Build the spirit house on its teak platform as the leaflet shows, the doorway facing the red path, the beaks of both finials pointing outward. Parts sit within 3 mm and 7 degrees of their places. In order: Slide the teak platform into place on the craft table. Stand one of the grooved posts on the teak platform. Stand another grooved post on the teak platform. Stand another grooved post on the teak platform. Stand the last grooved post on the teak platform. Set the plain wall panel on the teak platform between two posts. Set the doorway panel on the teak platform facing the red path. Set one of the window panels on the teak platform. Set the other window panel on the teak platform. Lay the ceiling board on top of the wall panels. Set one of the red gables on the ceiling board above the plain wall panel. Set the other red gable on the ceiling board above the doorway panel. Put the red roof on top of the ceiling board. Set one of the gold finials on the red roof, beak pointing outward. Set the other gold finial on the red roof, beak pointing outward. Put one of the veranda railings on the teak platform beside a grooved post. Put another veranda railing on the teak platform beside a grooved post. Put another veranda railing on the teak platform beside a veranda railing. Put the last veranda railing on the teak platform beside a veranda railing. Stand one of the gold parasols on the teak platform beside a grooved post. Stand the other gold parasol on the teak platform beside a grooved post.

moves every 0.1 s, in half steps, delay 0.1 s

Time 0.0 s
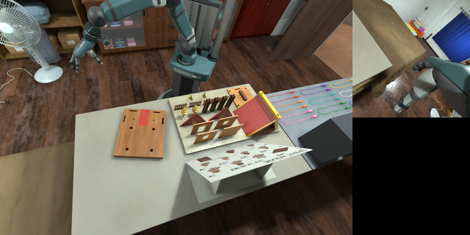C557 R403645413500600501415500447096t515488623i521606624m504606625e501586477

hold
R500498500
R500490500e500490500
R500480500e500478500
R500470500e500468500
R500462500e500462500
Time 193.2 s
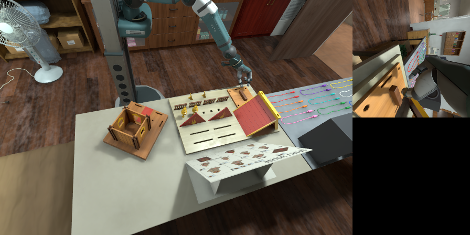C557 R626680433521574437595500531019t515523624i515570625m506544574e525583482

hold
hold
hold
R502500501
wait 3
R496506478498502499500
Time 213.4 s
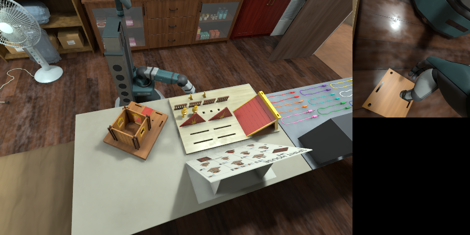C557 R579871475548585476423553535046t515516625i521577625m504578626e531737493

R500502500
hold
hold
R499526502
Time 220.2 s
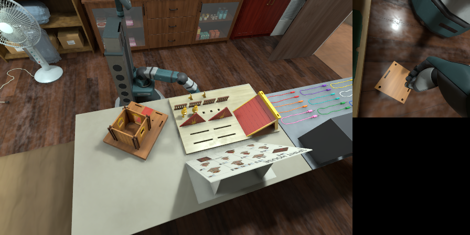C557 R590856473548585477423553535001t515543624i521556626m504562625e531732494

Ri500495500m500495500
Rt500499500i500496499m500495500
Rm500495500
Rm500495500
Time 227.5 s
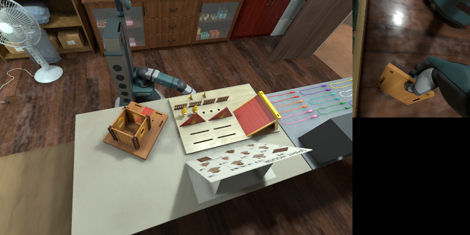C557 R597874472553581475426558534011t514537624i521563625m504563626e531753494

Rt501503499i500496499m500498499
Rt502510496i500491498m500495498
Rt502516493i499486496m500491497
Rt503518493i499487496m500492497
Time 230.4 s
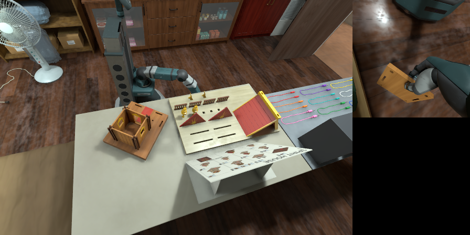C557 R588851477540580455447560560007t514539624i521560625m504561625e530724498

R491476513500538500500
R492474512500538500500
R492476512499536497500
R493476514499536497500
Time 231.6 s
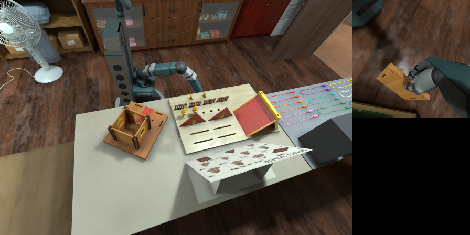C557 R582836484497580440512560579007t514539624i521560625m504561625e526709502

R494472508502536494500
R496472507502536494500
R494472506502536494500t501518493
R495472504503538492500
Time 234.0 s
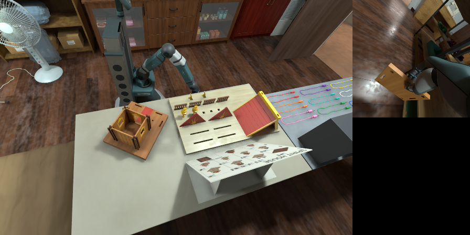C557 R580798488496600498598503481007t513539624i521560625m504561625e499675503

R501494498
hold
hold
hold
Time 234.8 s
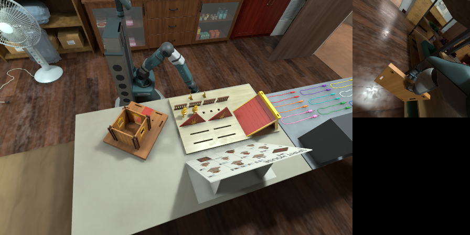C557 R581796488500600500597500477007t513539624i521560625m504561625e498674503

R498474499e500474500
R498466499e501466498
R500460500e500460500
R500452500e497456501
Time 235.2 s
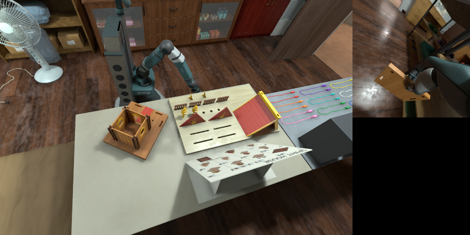C557 R581789488500600500597500477007t513539624i521560625m504561625e498667503

R500448500e494454501
R500450500e494456501
R500456500e497458501
R500460500e500460500
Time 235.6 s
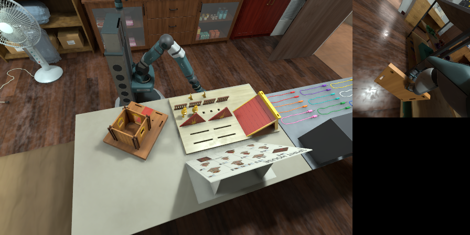C557 R581778488500600500597500477007t513539624i521560625m504561625e497657504

R500458500e500460500
R500460500e500460500
R500458500e500460500
R500460500e500460500
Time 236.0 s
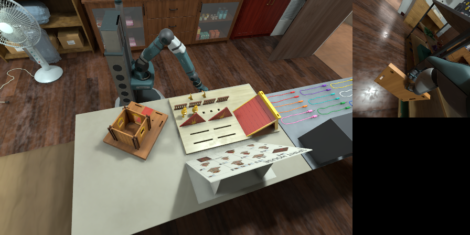C557 R581769488500600500597500477007t513539624i521560625m504561625e497648504

R500460500e500460500
R500458500e500460500
R500458500e500458500
R500458500e500458500
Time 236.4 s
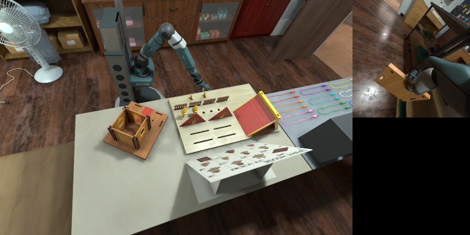C557 R581760488500600500597500477007t513539624i521560625m504561625e497640504

R500460500e500458500
R500458500e500458500
R500456500e497458501
R500458500e497460501
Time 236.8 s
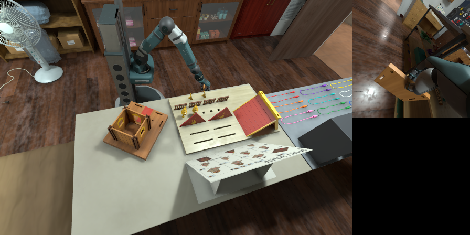C557 R581752488500600500597500477007t513539624i521560625m504561625e497630504

R500462500e500462500
R500462500e500460500
R500460500e500460500
R500458500e500460500
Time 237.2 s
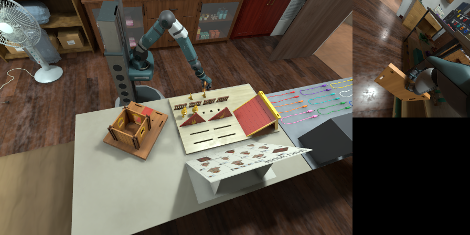C557 R581743488500600500597500477007t513539624i521560625m504561625e497622504

R500458500e500458500
R500458500e500458500
R500458500e500458500
R500458500e500458500
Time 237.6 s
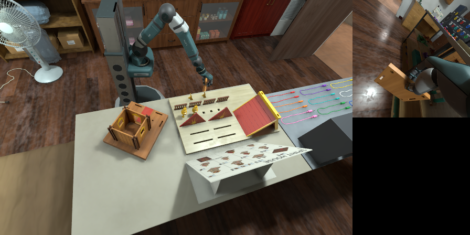C557 R581734488500600500597500477007t513539624i521560625m504561625e497613503

R500464500e503460499
R500472500e506466499
R500480500t503518493e503476499
R500486500e500486500
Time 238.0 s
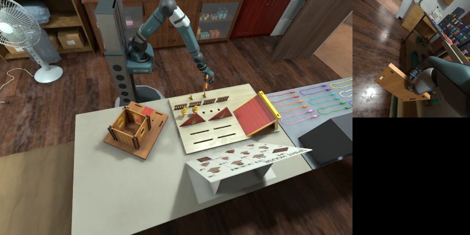C557 R581727488500600500597500477007t513539624i521560625m504561625e498606503

hold
hold
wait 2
R498496499
R498492499e498492499
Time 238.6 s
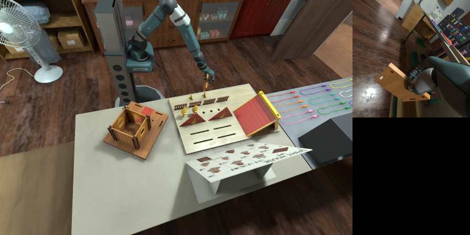C557 R581726488500600500597500477007t514539624i521560625m504561625e498605503

R500482500e500482500
R500474500e500474500
R500466500e500466500
R500458500e499460502
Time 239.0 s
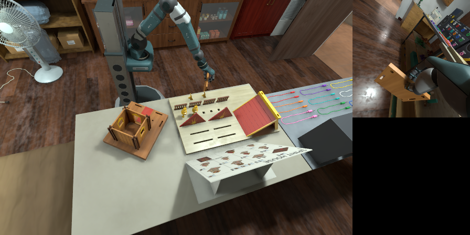C557 R581721488500600500597500477007t514539624i521560625m504561625e498600503

R500452500e494456501
R499448502e492454502
R499450502e494454501
R500456500e500456500
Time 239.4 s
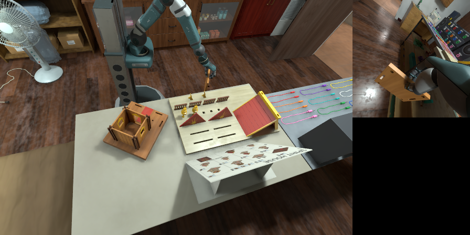C557 R581712488500600500597500477007t514539624i521560625m504561625e497590504

R501456498e500458500
R500458500e500460500
R500458500e500460500
R500458500e497458501
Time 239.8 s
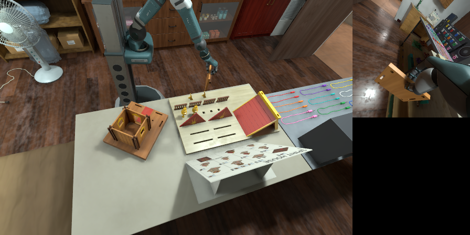C557 R581702488500600500597500477007t514539624i521560625m504561625e497581504

R500458500e497460501
R500460500e500460500
R500460500e501460498
R500458500e500458500
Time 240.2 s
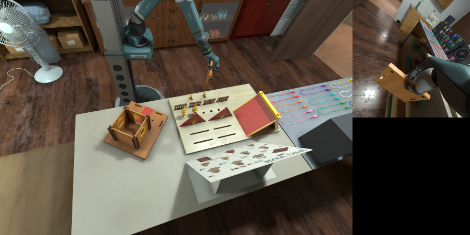C557 R581693488500600500597500477007t514539624i521560625m504561625e497572504

R498458499e500458500
R500456500e500458500
R500456500e497458501
R500458500e497460501
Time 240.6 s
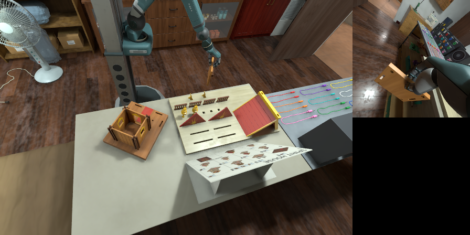C557 R581683488500600500597500477007t514539624i521560625m504561625e497563504

R500462500e500462500
R500460500e500460500
R500458500e500458500
R500460500e500458500
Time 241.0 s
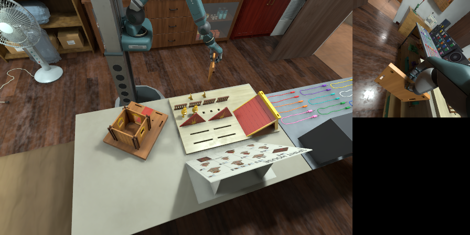C557 R581674488500600500597500477007t514539624i521560625m504561625e497554504

R500460500e500460500
R500458500e497460501
R498458499e497460501
R498460499e500460500
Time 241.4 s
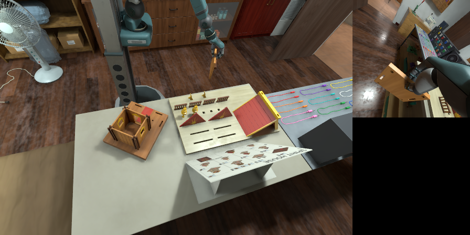C557 R581667488500600500597500477007t514539624i521560625m504561625e497546504

R500460500e500460500
R500462500e502462501
R500468500e506464499
R500478500e508472498
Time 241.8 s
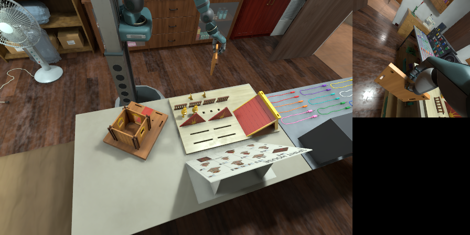C557 R581659488500600500597500477007t514539624i521560625m504561625e497537503

R500486500e506484499
hold
hold
R515496481499504494500
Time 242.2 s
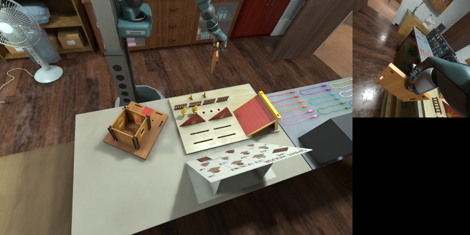C557 R581657488500600500597500477007t514539624i521560625m504561625e498535503

R532494459498508489500
R549492441497510486500
R556492429496510485500
R562492421493510481500
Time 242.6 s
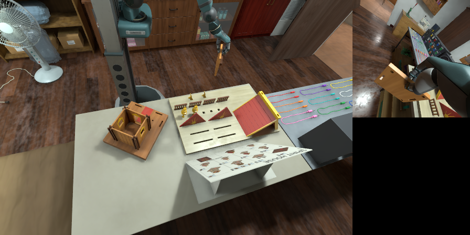C557 R591655476509600498595491471007t514539624i521560625m504561625e502539499

R563494419493510481500
R563496419493510481500
R562500421493510481500
R561506423493508481500
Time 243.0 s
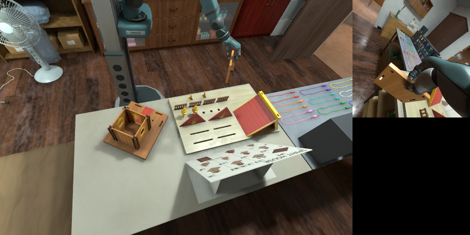C557 R604655461520598493591479465007t514539624i521560625m504561625e509548492

R560510424492508483500
R559512426492506483500t502517493i500487495m501492496
R556512429492506483500
R547516440493506486500
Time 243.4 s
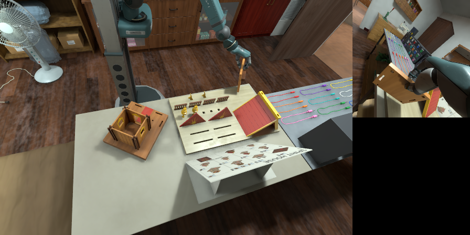C557 R619658442532594486585465461007t514539624i522560625m504561625e516560485

R534522456494504487500
R515526477495502489500
R499528494496500492500
R480528508492500483500
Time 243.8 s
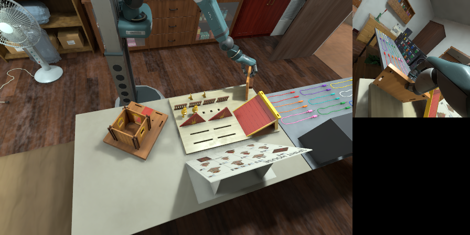C557 R624663436538591482582458461007t514539624i522560625m504561625e519569482

R466528516487500470500
R457534517484500466500
R457540517486502467500
R460544517488502468500
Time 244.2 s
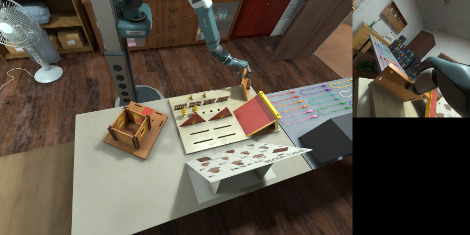C557 R616669439558577473569436466007t514539624i522559625m504561625e521573480

R464546514487500470500
R468548515488500471500
R471550514490500472500
R473554511488500471500
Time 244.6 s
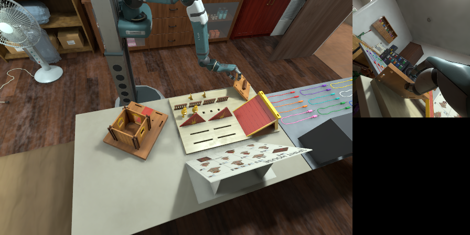C557 R610677442572561467554421472007t514538624i522559625m504561625e524589479

R477554509488500471500t503519493m500494498
R483554508490500472500
R487552506491500474500
R491544503493500478500
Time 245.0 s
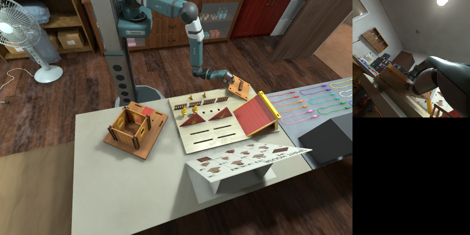C557 R606689444584539463534408480008t514537624i522558624m504560624e525611478

R493534503494500484500t503521492i499490496m500495498
R496520502497500491500
R499508502498500496500
R500502500
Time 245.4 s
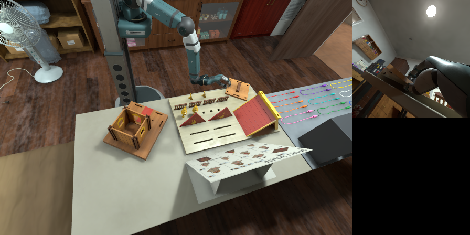C557 R605694444587530461525405483008t514536624i522558624m504560624e524622479

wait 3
Rt502516494i499493498m500497499
Rt501506498i500497499m500499499
Rt500499500i500501500m500501500
Rt500497500i500503500m500503500
Rt500495500i500504500m500505500
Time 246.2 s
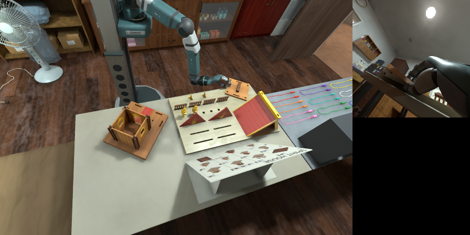C557 R605694444587530461525405483012t514535625i522560625m504562624e524622479

hold
Ri500502500m500501500
Rt500497500i500500501m500499501
Rt500497500i500499500
Rm500499500
R497500501t501496500
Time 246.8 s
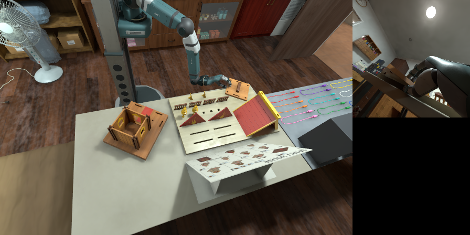C557 R605694444587530461526405483018t514531624i522562625m504564625e524622479

R484500506
R468500512
R462494513502500504500t500496500
R465482513506500509500
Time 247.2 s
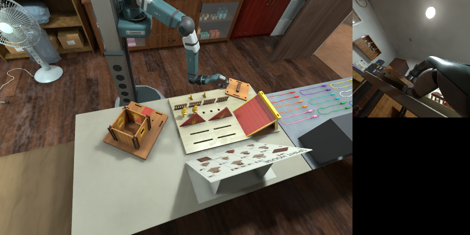C557 R599694446587532461527405482021t515527624i522562624m504564624e524618478

R474462509509500518500t500501500i500501500
R481446507514500529500i500502501m500501501
R485440504516500534500
R488440504516500534500
